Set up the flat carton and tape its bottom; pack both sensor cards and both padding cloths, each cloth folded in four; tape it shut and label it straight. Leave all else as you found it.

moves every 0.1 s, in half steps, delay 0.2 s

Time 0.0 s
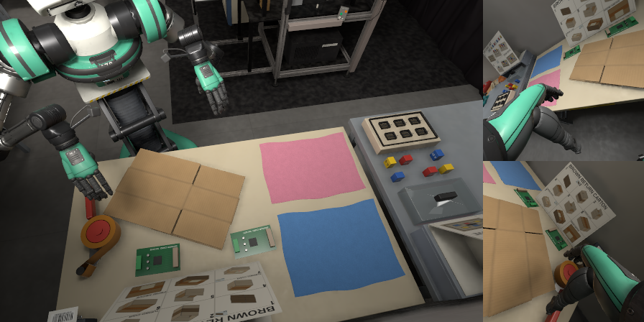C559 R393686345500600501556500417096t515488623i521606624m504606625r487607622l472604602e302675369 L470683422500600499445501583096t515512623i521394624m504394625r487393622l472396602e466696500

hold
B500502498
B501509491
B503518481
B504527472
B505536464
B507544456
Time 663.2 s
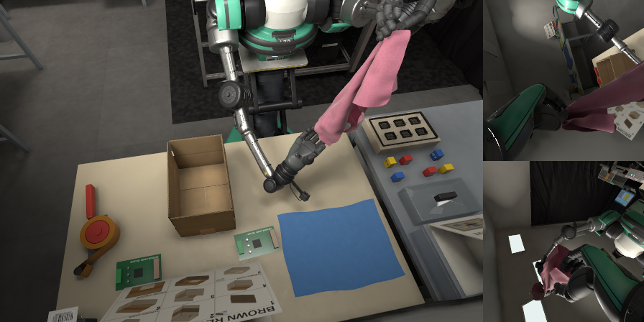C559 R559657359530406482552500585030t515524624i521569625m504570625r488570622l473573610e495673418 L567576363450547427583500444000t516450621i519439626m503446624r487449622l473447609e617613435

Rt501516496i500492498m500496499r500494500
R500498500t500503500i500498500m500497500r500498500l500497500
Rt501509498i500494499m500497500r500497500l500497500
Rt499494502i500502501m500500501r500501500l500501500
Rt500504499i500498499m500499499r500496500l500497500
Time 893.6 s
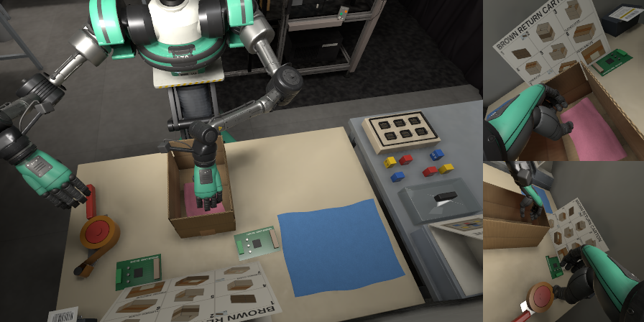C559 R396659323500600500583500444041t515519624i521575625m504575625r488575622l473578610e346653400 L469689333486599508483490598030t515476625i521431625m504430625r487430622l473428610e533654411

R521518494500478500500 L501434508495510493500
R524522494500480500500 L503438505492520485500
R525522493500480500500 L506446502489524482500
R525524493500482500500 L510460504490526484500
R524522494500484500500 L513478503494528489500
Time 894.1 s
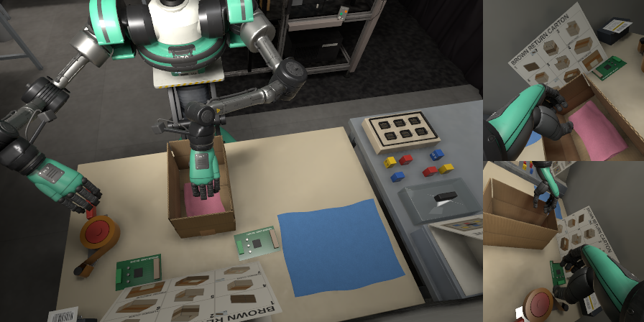C559 R401663322500600500591500459041t515519624i521575625m504575625r488575622l473578610e350654397 L469674335493600504491495600030t515476625i521431625m504430625r487430622l473428610e535647410

R522520496500486500500 L517492502497532495500
R521520494500486500500 L517500502498534499500
R521520494500486500500 L517500502500532500500
R520520496500486500500 L517500502502532501500
R520520496500488500500 L518500500502532501500l500501500
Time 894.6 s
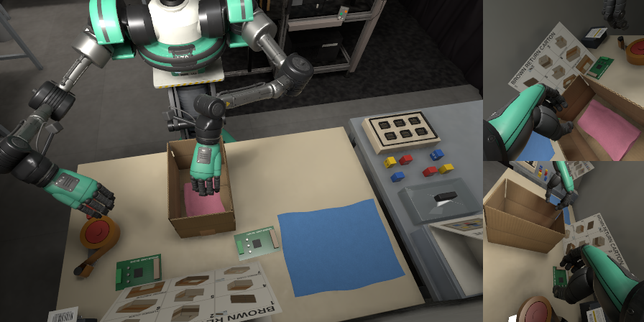C559 R407669320500600500596500472041t515519624i521575625m504575625r488575622l473578610e356655394 L473670335501600500519500598030t515476625i521431625m504430625r487430622l473428610e540645412

R517520496500488500500 L520500501500534500500
R518520494497486500500t500501500 L521500500499534502500
R517518496497486500500m500499500 L521500500500532503500e517500514
R518520497500486500500 L524502500502532501500
R517518496500486500500 L524498500500534500500
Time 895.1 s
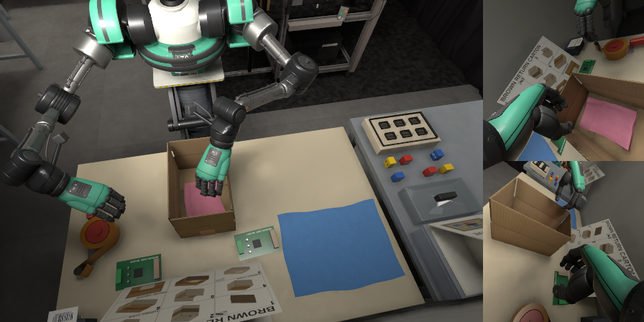C559 R412674318500600499599500484041t515519624i521575625m504575625r488575622l473578610e360656392 L478670335500600500547500588030t515476625i521431625m504430625r487430622l473428610e544647415

R517520496500488500500r500499500l500499500 L524502500500534500500
R517518496500488500500i500499500 L525500498500532500500
R515518498500486500500 L525500498500532500500t500498500
R514516496500486500500 L527500497500534500500t500499500i500501500m500501500
R514516496500488500500i500501500 L528502498500534500500
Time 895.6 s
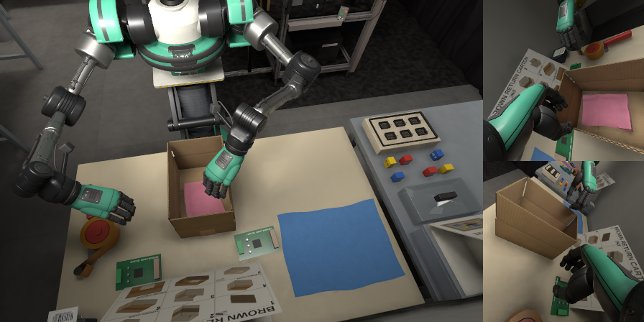C559 R416680317500600500600500496040t515519624i521574625m504574625r488575622l473577610e365656390 L484670335500600500571500571030t515476625i521431625m504430625r487430622l473428610e546647417

R513516498500488500500i500499500m500499500 L528502498500532500500
R511516499500486500500 L531502498502532501500
R511516499500486500500i500499500 L531502498502534501500
R510516498500486500500l500499500 L531502498500534500500
R508514497500488500500t500501500 L530502497501530498500
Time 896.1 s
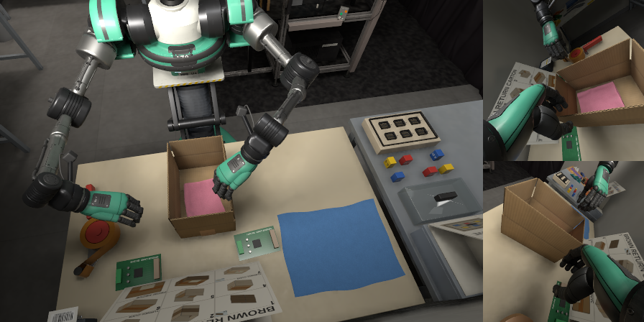C559 R419684317500600500600500508039t515519624i521573625m504574625r488575622l473577610e371655388 L492671334499600500588500547028t515475625i521432625m504431625r487430622l473428610e545647416

R507510498500490500500 L527500497501526498500
R506508500500492500500 L520500499500520500500
R503504500 L514500499500514500500
R500502500499498502500
hold
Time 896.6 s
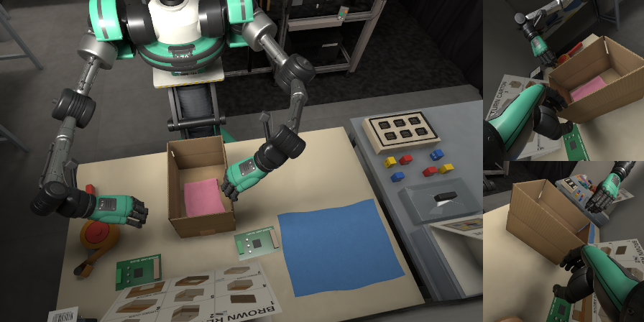C559 R421687316500600500598500518038t515520624i521573625m504574625r488575622l473576610e375654386 L499671333500600500597500525028t515475625i521432625m504431625r487430622l473428610e541646413

hold
hold
B502500500
B507500500
L501500498 B515500500
B522500500
